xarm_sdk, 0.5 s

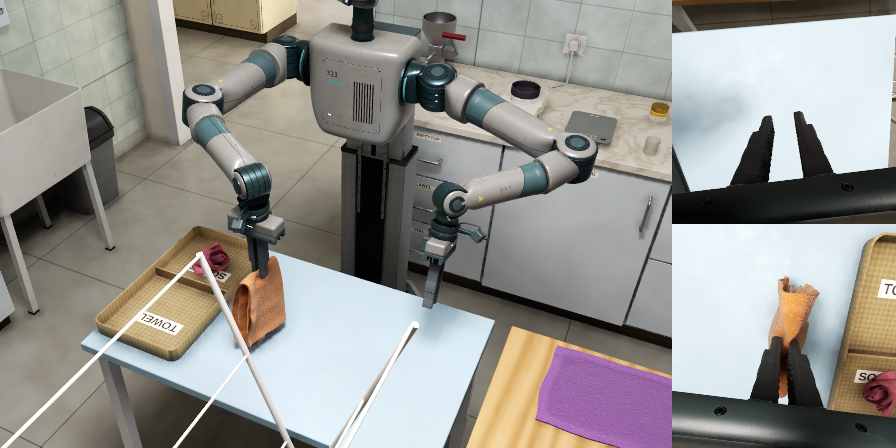R 709 29 1023, 0 0 -100, -4 -100 0, 9. L 560 417 959, 34 1 -94, 94 1 34, 26. Base. Camera 1766 738 2092, -73 -35 -59, -43 90 0
right.set_servo_cartesian([708.6, 29.2, 1022.7, -179.8, 0.1, -2.4])
right.set_gripper_position(59)
left.set_servo_cartesian([560.4, 417.1, 958.9, 160.0, -0.1, 90.5])
left.set_gripper_position(173)
base.move(0.0, 0.0, 0.0)

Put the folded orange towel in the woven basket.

right.set_servo_cartesian([766.5, -103.9, 1009.9, -179.7, -0.2, 0.0])
right.set_gripper_position(29)
left.set_servo_cartesian([560.5, 416.9, 958.7, 160.0, -0.1, 90.5])
base.move(0.0, -0.1, 0.0)
